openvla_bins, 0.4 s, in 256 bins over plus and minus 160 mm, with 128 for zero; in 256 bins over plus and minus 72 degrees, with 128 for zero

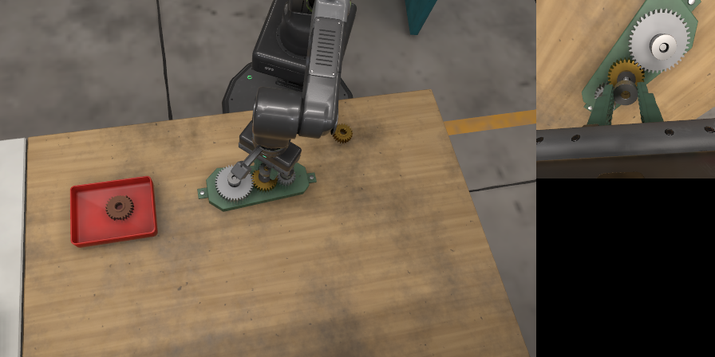R -3 -21 908, -7 38 92, -84 -52 15, 28. Base. Camera 929, 7 -38 -92

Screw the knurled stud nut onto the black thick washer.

128 129 132 129 127 125 42 128 128 128
